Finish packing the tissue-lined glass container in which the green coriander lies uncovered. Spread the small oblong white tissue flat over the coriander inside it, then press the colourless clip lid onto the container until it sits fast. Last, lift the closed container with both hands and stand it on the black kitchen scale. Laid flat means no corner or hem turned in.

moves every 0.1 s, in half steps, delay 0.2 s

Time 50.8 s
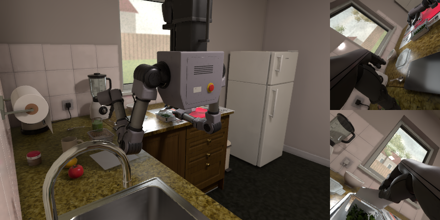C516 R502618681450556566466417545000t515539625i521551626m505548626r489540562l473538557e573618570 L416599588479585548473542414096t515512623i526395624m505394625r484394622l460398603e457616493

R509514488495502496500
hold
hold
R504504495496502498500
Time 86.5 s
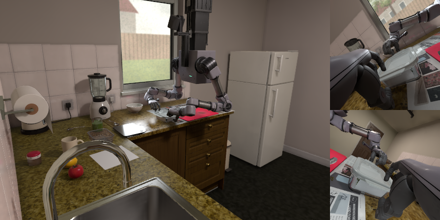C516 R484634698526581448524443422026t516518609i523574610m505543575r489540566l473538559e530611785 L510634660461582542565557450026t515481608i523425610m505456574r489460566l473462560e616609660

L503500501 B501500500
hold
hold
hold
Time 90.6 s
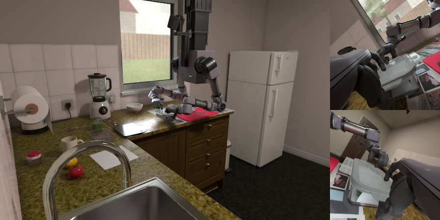C516 R490630692521582446516443419027t515517608i523574610m505543575r489540566l473538559e542613778 L508630669462578550556562446027t516483608i523425610m505456574r489460566l473462560e607610670

R458482455 L454482463
R451480450t504510499 L445480456t502489499
R450480449 L444480455
R450480446 L444480455
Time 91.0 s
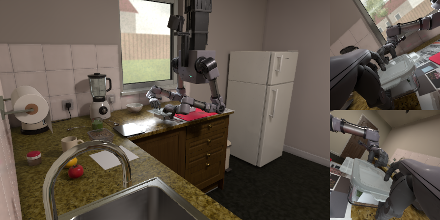C516 R484628687521582446516443419027t515517608i523574610m505543575r489540566l473538559e537616769 L502628663462578550556562446026t515482608i523425610m505456574r489460566l473462560e602614661

R450482446 L444480455t503490499
R450486446 L444484455
R447488444t503511498 L441488454
R446490442 L439492450
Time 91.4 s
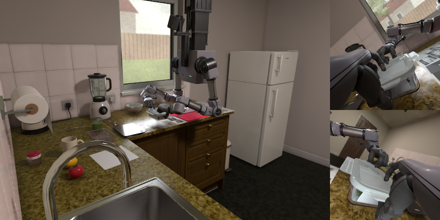C516 R473625677521582446516443419027t515517609i523574610m505543575r489540566l473538559e527618754 L491624653462578550556562446026t515482608i523425610m505456574r489460566l473462560e593617647

R446494442 L439494450
R447498444 L439496453
R446496442 L437496452
R443496441t504511498 L436496450
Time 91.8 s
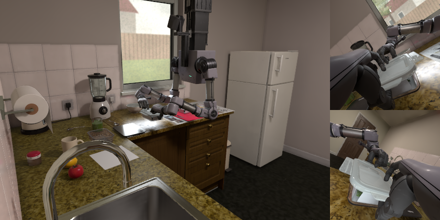C516 R461623666521582446516443419026t515518609i523574610m505543575r489540566l473538559e517617740 L480623642462578550556562446026t516482609i523425610m505456574r489460566l473462560e581617635

R445496440 L439496450
R446498442t504511498 L440496452t502489498
R446496442 L440496452
R445496440 L437496452t501489498
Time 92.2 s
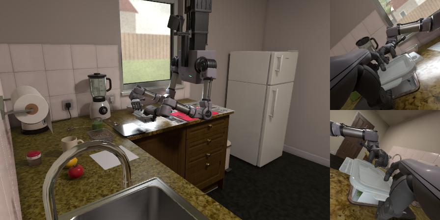C516 R449623655521582446516443419026t515518608i523574610m505543575r489540566l473538559e505613730 L468623631462578550556562446026t516482609i523425610m505456574r489460566l473462560e569615626

R446496442 L437496452
R446496442 L437496452
R447496441t503511498 L437496452
R447496441 L440496452
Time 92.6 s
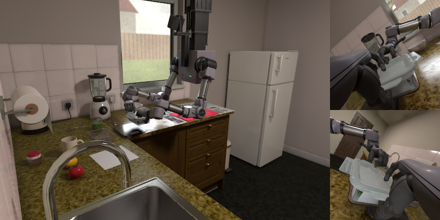C516 R437623644521582446516443419025t516519608i523574610m505543575r489540566l473538559e493606722 L456623620462578551556562446026t515481608i523425610m505456574r489460566l473462560e556610618

R452496445 L443496457t502490499
R458500451 L449500463
R470508462t503510498 L461506475
R484514474 L477514489t503491499
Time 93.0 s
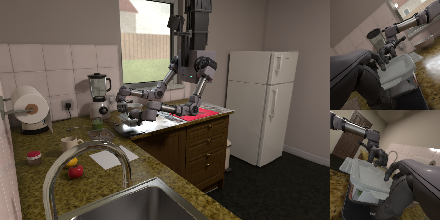C516 R426623634521582446516443419025t516519608i523574610m505543575r489540566l473538559e480594714 L444623610462578551556563446025t515481608i523425610m505456574r489460566l473462560e543602612

R496520486t503509498 L488522500
R502520492 L493520504
R503514493 L493512504t502491498
R502508492 L493506504
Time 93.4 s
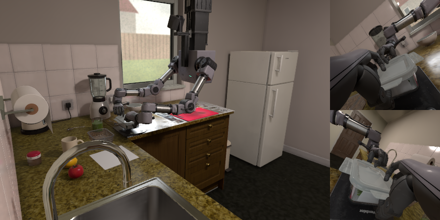C516 R421626629521582446516443419024t516520608i523574610m505543575r489540566l473538559e473586711 L440626605462578550556563446025t516481609i523425610m505456574r489460566l473462560e536597609

R502504492t502508499 L495506503
R503504493 L496506505t501491498
R505506492t502507499 L496506505
R503504493
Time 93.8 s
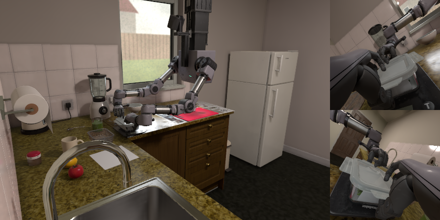C516 R421629629520582446516443419024t516520608i523574610m505543575r489540566l473538559e473585711 L439629605462578550556562446025t516481608i523425610m505456574r489460566l473462560e535597609

L496500505
L496500505t501493500
Rt503507499 Lt501494500
hold
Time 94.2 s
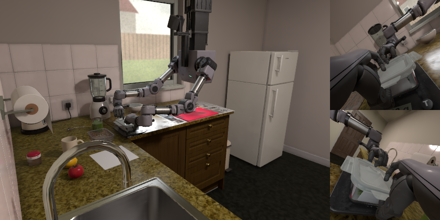C516 R421630629520582446516443419025t515519608i523574610m505543575r489540566l473538559e472585711 L439630605462578550556562446024t516480607i523425610m505456574r489460566l473462560e535597610

L498500504t501495500
R501498497t503506499 L500500500
R498500501 L502500496t501496500
R498498504 L503500493
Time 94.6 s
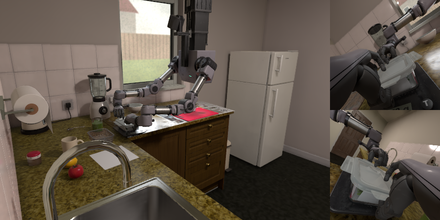C516 R421630630520582446516443419025t515519608i523574610m505543575r489540566l473538559e472585711 L439630605462578550556563446023t516479608i523425610m505456574r489460566l473462560e535597609

R496498505 L503498493t500498500
R495500508t500502499 L505498492t499500500
R494500509t500500499 L506500491t499502500
R492500510t499499500 L506500491t499504500
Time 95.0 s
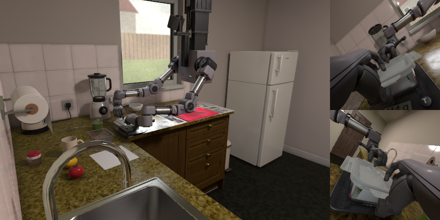C516 R420630630521581446515443420021t518523608i523574610m505543575r489540566l473538559e472585712 L440630604462577551556563446021t517476608i523425610m505456574r489460566l473462560e536597609

R493500507t498496501 L505500492t500504500
R498500504t498495501 Lt500503500
Lt500502500
hold
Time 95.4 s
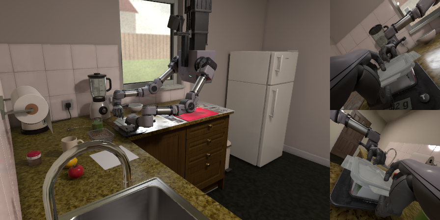C516 R419630632521581446515443420021t517523608i523574610m505543575r489540566l473538559e471584713 L441630602462577551556563446024t515479608i523425610m505456574r489460566l473462560e536596608

hold
R496500512 L510500494
R494500525 L522500486
R494500532 L527502483
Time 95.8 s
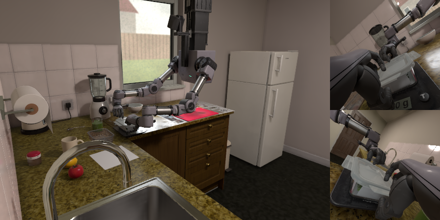C516 R419630632521581446515443420025t516519608i523574610m505543575r489540566l473538559e471585713 L441630602462577551556563446025t515481608i523425610m505456574r489460566l473462560e536596608

R495500531 L526500484
R496498524 L519498489
R498496515 L515496493
R501490513 L512490497
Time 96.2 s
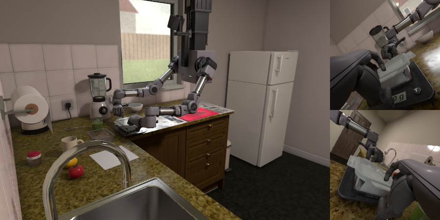C516 R418630638520581446515443420025t516519608i523574610m505543575r489540566l473538559e471588717 L446630599462577550556563446026t515481608i523425610m505456574r489460566l473462560e541598605

R506484513 L514482501
R512472516 L521472504
R516460523 L528462507
R521456527 L532454511
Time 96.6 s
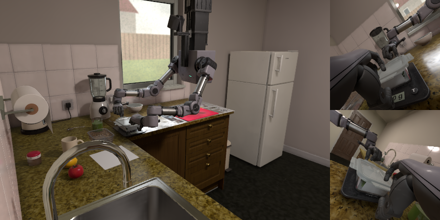C516 R418628641521581446515443420025t516519608i523574610m505543575r489540566l473538559e473591719 L449627598462577550556563446026t515481608i523425610m505456574r489460566l473462560e545599605

R525452529 L536452513
R532450532 L542450514
R535448537 L546446518
R539444541 L554444523
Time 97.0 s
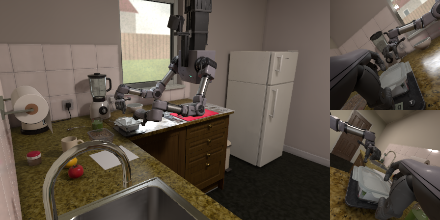C516 R422619646520582446515443419025t516519608i523574610m505543575r489540566l473538559e479598723 L456619600462578550556563446026t515481608i523425610m505456574r489460566l473462560e554602603

R542444542 L555444525
R543444544 L555444525
R541448540 L551448523
R530460531 L540460520
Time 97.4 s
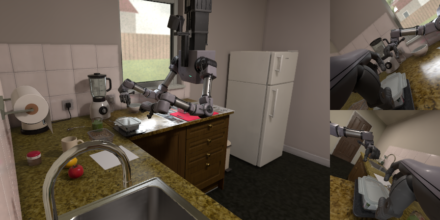C516 R430607655520582446515443419025t516519608i523574610m505543575r489540566l473538559e485604730 L467607605462578550557562446026t515481608i523425610m505456574r489460566l473462560e568602599

R520472521 L527472514
R509486511 L513486506
R504496502 L504496502
L500500500
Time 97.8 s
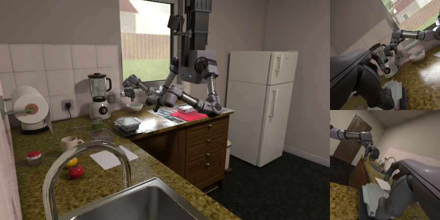C516 R437598662520582446515443419025t516519608i523574610m505543575r489540566l473538559e488607736 L476598609462578550556563446026t515481608i523425610m505456574r489460566l473462560e579598593

hold
hold
hold
hold
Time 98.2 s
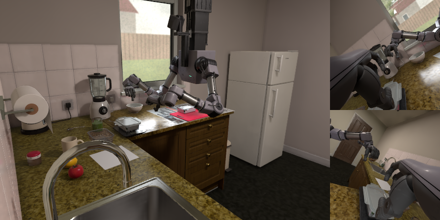C516 R438598662521581446515443420025t516519608i523574610m505543575r489540566l473538559e488607736 L476597609462577550556563446026t515481608i523425610m505456574r489460566l473462560e580598593

hold
hold
hold
hold
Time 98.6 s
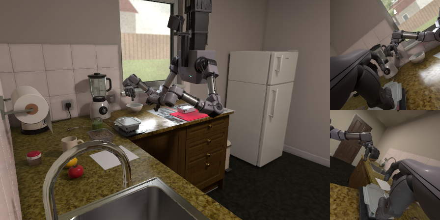C516 R438598662521581446515443420025t516519608i523574610m505543575r489540566l473538559e488607736 L476597609462577551556563446026t515481608i523425610m505456574r489460566l473462560e580598593

done
